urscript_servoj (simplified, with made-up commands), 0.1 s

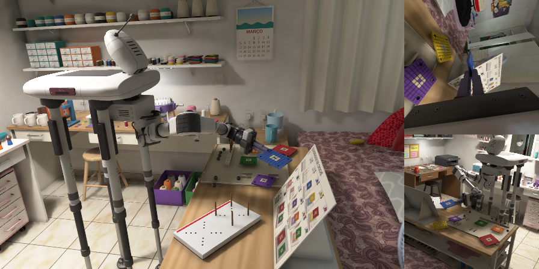R joints 39 112 -103 127 31 -100 26, 794 51 172, 88 -40 -24, 23 -8 97, 6. Torso joints 555. Base. Camera 923 -1232 723, -30 89 -34, 95 30 -5
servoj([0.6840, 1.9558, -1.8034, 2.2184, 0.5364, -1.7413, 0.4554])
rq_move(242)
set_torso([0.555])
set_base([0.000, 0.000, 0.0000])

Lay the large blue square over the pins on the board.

servoj([0.8157, 1.9292, -1.8422, 2.3144, 0.4110, -1.7659, 0.4830])
rq_move(244)
set_base([0.000, 0.000, 0.0001])
